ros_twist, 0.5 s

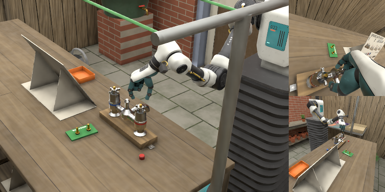R 579 -274 198, 0 0 -100, 66 -75 0, 24, tips 15 20 124, 16 74 125, 6 44 75, -10 40 66, -21 39 59. Base. Camera 1471 617 949, -62 -60 -51, -71 71 2

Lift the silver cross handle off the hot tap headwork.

twist: {linear: {x: 0.015, y: 0.020, z: -0.006}, angular: {x: 0.00, y: 0.01, z: -0.07}}
gripper: {position: 0.025}
thumb: {thumb_x: 0.000, thumb_y: 0.000, thumb_z: 0.000}
index: {index_x: 0.000, index_y: 0.000, index_z: 0.000}
middle: {middle_x: 0.000, middle_y: 0.000, middle_z: 0.000}
ring: {ring_x: 0.000, ring_y: 0.000, ring_z: 0.000}
little: {little_x: 0.000, little_y: 0.000, little_z: 0.000}
cmd_vel: {linear: {x: 0.000, y: 0.000}, angular: {z: 0.000}}
